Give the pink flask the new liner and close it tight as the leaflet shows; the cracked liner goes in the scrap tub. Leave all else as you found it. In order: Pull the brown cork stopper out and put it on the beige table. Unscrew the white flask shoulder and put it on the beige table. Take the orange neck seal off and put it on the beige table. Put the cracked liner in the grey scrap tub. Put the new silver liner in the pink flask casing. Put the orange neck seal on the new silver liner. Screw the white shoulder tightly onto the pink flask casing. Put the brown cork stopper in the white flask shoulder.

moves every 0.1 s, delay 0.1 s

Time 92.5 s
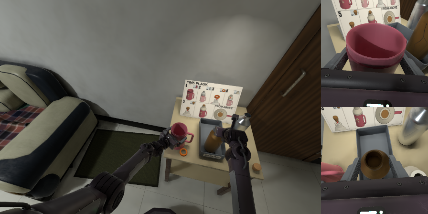C548 R584672356517575564597500475062e550633232 L527698369569531566569500428105e454624272

R522483503515505495500
R535488515521506494506
R544491521520507493500
R548491523515508494500
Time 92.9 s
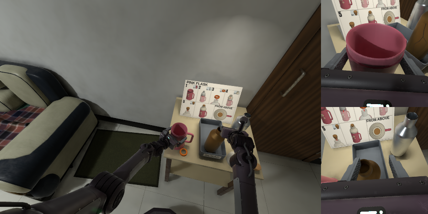C548 R596666359527556578594500467062e551633232 L527698370569531566569500428105e454624273

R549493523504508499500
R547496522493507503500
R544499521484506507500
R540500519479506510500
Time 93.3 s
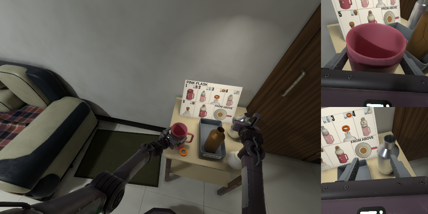C548 R615664368536553577591500458068e557632243 L527698369569531566569500428105e454624273

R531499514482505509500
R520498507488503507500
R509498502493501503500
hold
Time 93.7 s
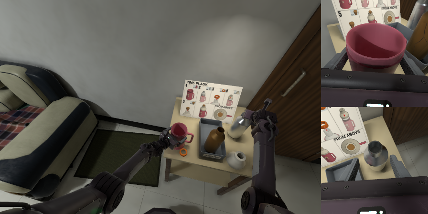C549 R630665374531576557587500451068e569624263 L527698369569531566569500428105e453624272

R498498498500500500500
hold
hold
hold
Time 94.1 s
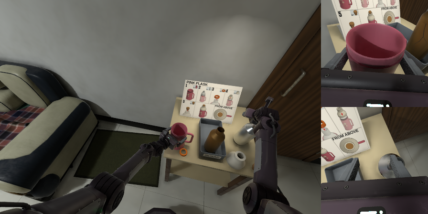C548 R630665375531577556587500451068e569624264 L527698369569531566569500428105e453624273

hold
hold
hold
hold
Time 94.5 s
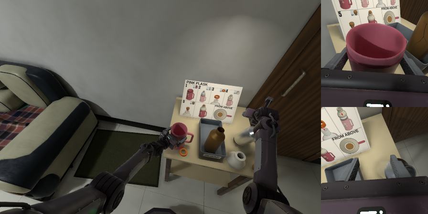C549 R630665375531577556587500451068e569624264 L527698369569531566569500428105e453624272

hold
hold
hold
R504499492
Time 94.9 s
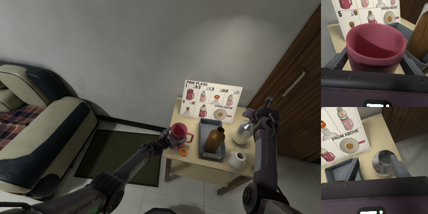C548 R630665375531577556587500451068e569624264 L527698369569531566569500428105e453624272

R508500486
R510503486
R510505490
R509510499
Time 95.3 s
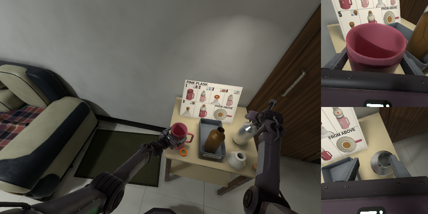C548 R633666371531577556587500451068e569625261 L527698369569531566569500428105e453624272

R507515508
R507517513
R507518513
R506514510
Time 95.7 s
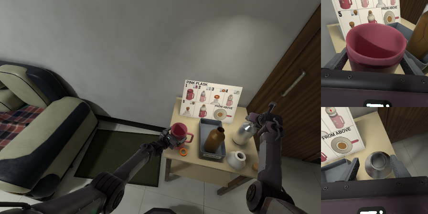C548 R637673374531577556587500451068e572622265 L527698369569531566569500428105e453624273

R503509507500500500466
R501504503
R500500500
hold
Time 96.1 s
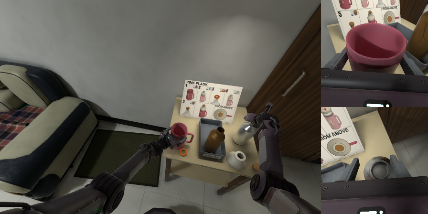C549 R640678377531577556587500451068e575618270 L527698369569531566569500428105e453624272

R498499499
hold
hold
hold
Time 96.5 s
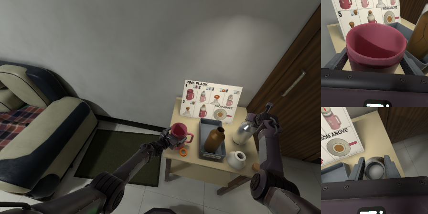C548 R640678378531577556587500451041e575618271 L527698369569531566569500428105e453624272

hold
R498490498
R498480498500500500490
R498470500
R493467500501499500500
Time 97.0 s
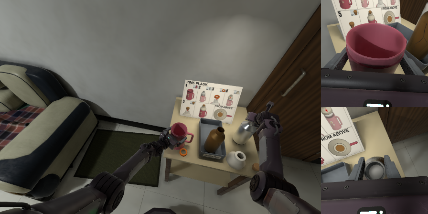C549 R639673377531577556587500451041e574619269 L527698369569531566569500428105e453624272

R482466501501497500500
R473467504500496499500
R466466506500495499500
R463463507501494500500
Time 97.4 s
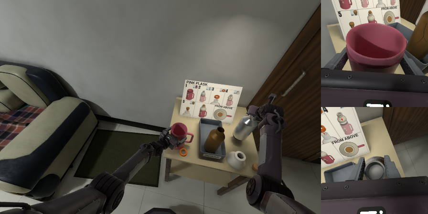C549 R631660379529577557589500455041e570621268 L526698369569531566569500428105e453624272

R461462507501493500500
R462461507500493500500
R461461507500494500500
R461461507500494500500
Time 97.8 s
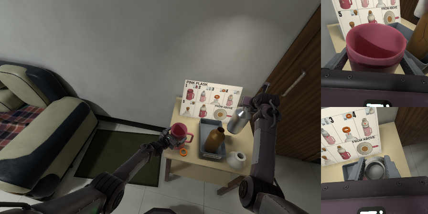C549 R617646382523577560593500464041e567622268 L527698369569531566569500428105e453624272

R461462506500493500500
R461462506500493500500
R458465504501493500500
R455467502501493500500
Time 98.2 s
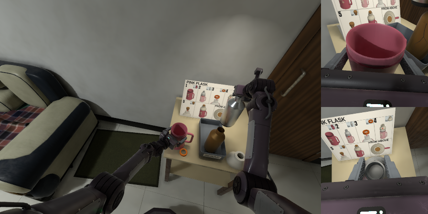C549 R600630386517577562596500473041e563621272 L527698369569531566569500428105e453624272

R452473498500492499500
R450479495500491499500
R448486491500491500500
R447492487500491500500
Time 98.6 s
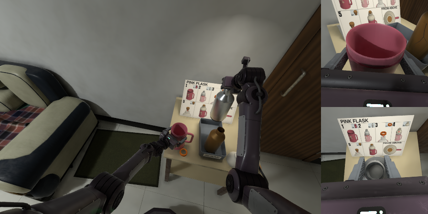C549 R577618386509577564599500486041e556621273 L527698369569531566569500428105e453624272

R448499484500490500500
R449504483500490500500
R450508481500491500500
R451510479500491500500
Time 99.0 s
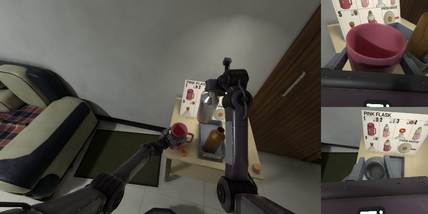C549 R554619380500577564600500501041e550625266 L527698369569531566569500428105e454624272

R452511479500491500500
R453511480500492500500
R460509482500493500500
R469508486500494500500
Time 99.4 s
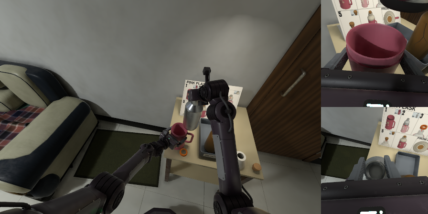C549 R533624372491577564599500513041e548628258 L527698369569531566569500428105e454624272

R480509491500496500500
R490509495500498500500
R497505497
R500500498
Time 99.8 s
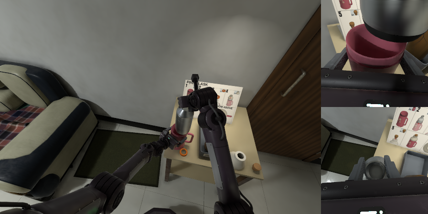C549 R526629369488577563598500518041e548629255 L527698369569531566569500428105e454624272

hold
hold
R498499503
R497500508499500501500
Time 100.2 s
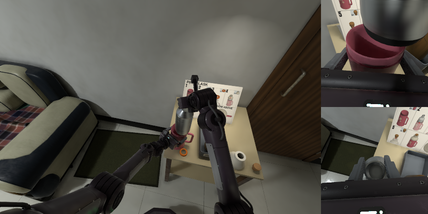C549 R526629369488577563598500518041e547629256 L527698369569531566569500428105e454624272

R497500510499500503500
R497500509
R498499505500500501500
hold
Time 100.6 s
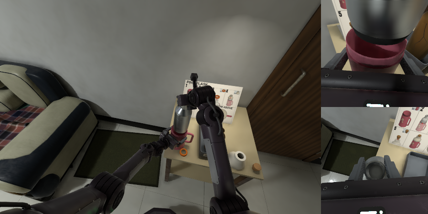C549 R525630374485577562598503519041e544628259 L527698369569531566569500428105e454624272

hold
hold
hold
R500498498
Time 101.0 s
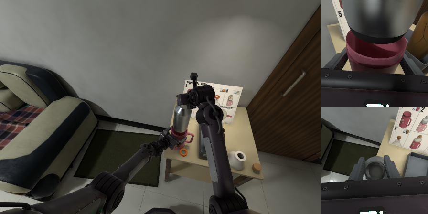C549 R525630374485577562598504518041e544628259 L527698369569531566569500428105e454624272

hold
R500498497
hold
R500498498
hold
R499500499
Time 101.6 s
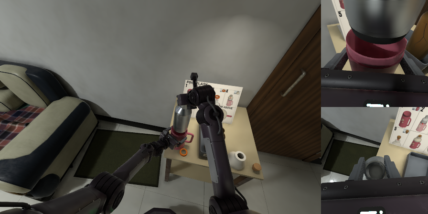C549 R525630374485577562598504518041e544628259 L527698369569531566569500428105e454624272

R499502498
R499503498
R499502498
R499502498
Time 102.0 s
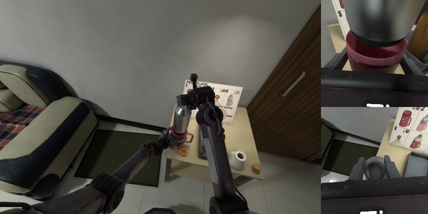C549 R525631374485577562598504518041e544628258 L527698369569531566569500428105e454624272

R499503498
R499503498
R499503498
R499503498
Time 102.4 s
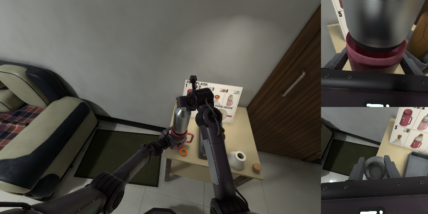C549 R525633374485577562598504518041e545629257 L527698369569531566569500428105e454624272

R500503498
R500503498
R500503498
R499502498
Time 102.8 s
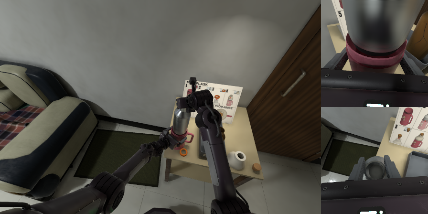C549 R525636374485577562598504518041e545629256 L527698369569531566569500428105e454624272

hold
hold
hold
R500508499
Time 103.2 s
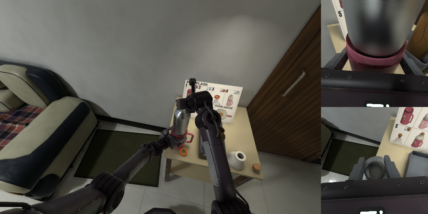C549 R525636374485577562598504518041e545629256 L527698369569531566569500428105e454624272

R500519499
R500528498
R500532498
R499534498
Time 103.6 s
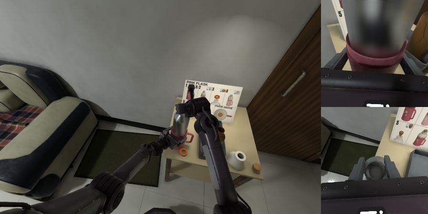C549 R525647374485577562598504518041e547630254 L527698369569531566569500428105e454624272

R499534498
R500534498
R500533498
R500532498
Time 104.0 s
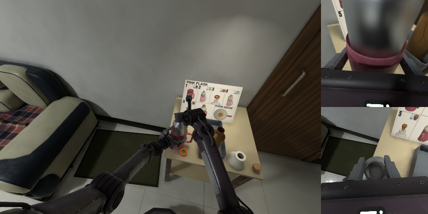C549 R525663374485577563598504518041e548631251 L527698369569531566569500428105e454624272

R500530498
R499522498
R499515498500500500520
R500508498
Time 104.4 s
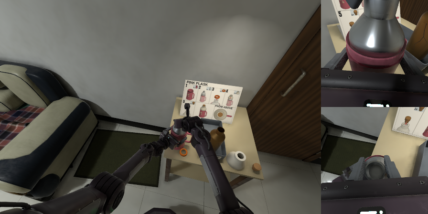C549 R525676374485576563598504519041e549631250 L527698369569531566569500428105e454624272

R500502498
hold
hold
hold
